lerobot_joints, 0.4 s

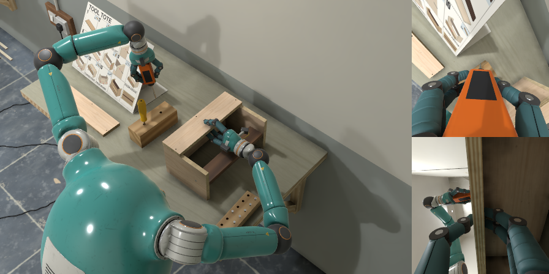R joints 70 40 -47 92 -40 36 -78, 509 100 156, -1 100 1, 0 1 -100, 8, tips 0 -15 144, 12 11 146, -12 11 146. L joints 136 96 -102 100 -74 86 -9, 499 387 224, 15 1 -99, 77 -63 11, 35, tips 0 26 145, 12 -26 146, -12 -26 146. Torso joints 417. Base. Camera -421 -826 1605, 46 46 -76, 68 -73 -3
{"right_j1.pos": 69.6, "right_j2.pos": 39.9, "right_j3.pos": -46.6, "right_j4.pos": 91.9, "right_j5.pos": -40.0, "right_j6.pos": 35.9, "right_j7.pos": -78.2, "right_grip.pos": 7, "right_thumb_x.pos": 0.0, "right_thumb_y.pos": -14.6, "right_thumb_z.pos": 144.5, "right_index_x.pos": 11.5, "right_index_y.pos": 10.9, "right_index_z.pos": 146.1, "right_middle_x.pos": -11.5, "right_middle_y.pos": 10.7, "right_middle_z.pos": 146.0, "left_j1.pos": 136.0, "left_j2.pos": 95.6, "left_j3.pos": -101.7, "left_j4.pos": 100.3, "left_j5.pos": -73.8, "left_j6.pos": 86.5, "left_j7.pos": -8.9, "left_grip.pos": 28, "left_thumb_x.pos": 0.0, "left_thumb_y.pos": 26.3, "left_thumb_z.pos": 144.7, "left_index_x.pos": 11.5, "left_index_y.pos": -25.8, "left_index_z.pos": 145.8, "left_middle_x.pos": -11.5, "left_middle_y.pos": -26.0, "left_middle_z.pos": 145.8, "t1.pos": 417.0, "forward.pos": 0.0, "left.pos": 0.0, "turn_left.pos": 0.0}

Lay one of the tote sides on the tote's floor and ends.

{"right_j1.pos": 72.5, "right_j2.pos": 43.5, "right_j3.pos": -46.7, "right_j4.pos": 95.1, "right_j5.pos": -37.6, "right_j6.pos": 34.4, "right_j7.pos": -70.1, "right_grip.pos": 0, "right_thumb_x.pos": 0.0, "right_thumb_y.pos": 18.2, "right_thumb_z.pos": 123.6, "right_index_x.pos": 11.5, "right_index_y.pos": -16.2, "right_index_z.pos": 131.1, "right_middle_x.pos": -11.5, "right_middle_y.pos": -17.4, "right_middle_z.pos": 131.0, "left_j1.pos": 136.1, "left_j2.pos": 95.6, "left_j3.pos": -101.6, "left_j4.pos": 100.3, "left_j5.pos": -73.8, "left_j6.pos": 86.6, "left_j7.pos": -8.8, "left_grip.pos": 16, "left_thumb_x.pos": 0.0, "left_thumb_y.pos": -10.5, "left_thumb_z.pos": 126.9, "left_index_x.pos": 11.5, "left_index_y.pos": 2.6, "left_index_z.pos": 135.5, "left_middle_x.pos": -11.5, "left_middle_y.pos": 4.8, "left_middle_z.pos": 132.9, "t1.pos": 417.2, "forward.pos": -0.1, "left.pos": 0.0, "turn_left.pos": 0.0}
